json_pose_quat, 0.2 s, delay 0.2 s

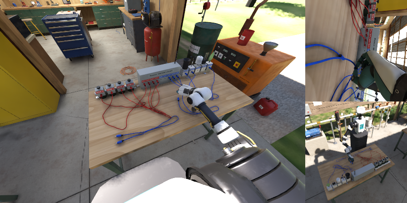R 529 -477 66, 55 -50 -67, 68 74 0, 2, tips 18 35 106, 18 60 107, 7 45 63, -10 43 56, -22 42 51. Base. Head -22 48. Camera 70 -31 635, 61 -25 -75, -37 -93 0
{"arm": {"position": [0.529, -0.477, 0.066], "rotation": [0.379, 0.332, 0.851, -0.148], "gripper": 0.002, "thumb": [0.018, 0.035, 0.106], "index": [0.018, 0.060, 0.107], "middle": [0.007, 0.045, 0.063], "ring": [-0.010, 0.043, 0.056], "little": [-0.022, 0.042, 0.051]}, "base": [0.000, 0.000, 0.000], "head": [-0.383, 0.838]}

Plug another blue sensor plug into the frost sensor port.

{"arm": {"position": [0.529, -0.479, 0.065], "rotation": [0.378, 0.333, 0.851, -0.147], "gripper": 0.000, "thumb": [0.018, 0.041, 0.103], "index": [0.019, 0.054, 0.104], "ring": [-0.010, 0.044, 0.055], "little": [-0.021, 0.041, 0.051]}, "base": [-0.002, -0.034, 0.019]}
